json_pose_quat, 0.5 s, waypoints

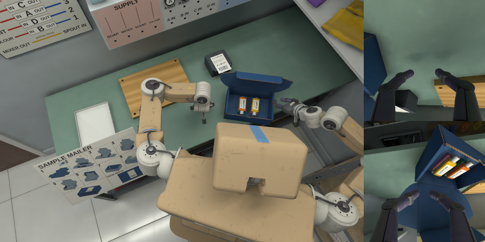R 519 -147 144, 58 41 -71, -52 85 7, 20, tips 0 -19 146, 0 18 146. L 433 206 48, 40 6 -91, -39 91 -11, 45, tips 0 31 146, 0 -30 147. Base. Camera -98 104 1173, 35 15 -93, 30 -95 -4
{"right": {"position": [0.519, -0.147, 0.144], "rotation": [0.359, -0.238, 0.893, 0.133], "gripper": 0.020, "thumb": [0.000, -0.019, 0.146], "index": [0.000, 0.018, 0.146]}, "left": {"position": [0.433, 0.206, 0.048], "rotation": [0.209, -0.209, 0.955, -0.012], "gripper": 0.045, "thumb": [0.000, 0.031, 0.146], "index": [0.000, -0.030, 0.147]}, "base": [0.000, 0.000, 0.000]}

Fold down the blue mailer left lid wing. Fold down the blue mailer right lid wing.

{"right": {"position": [0.531, -0.180, 0.174], "rotation": [0.406, -0.267, 0.856, 0.176]}, "left": {"thumb": [0.000, 0.030, 0.146]}}
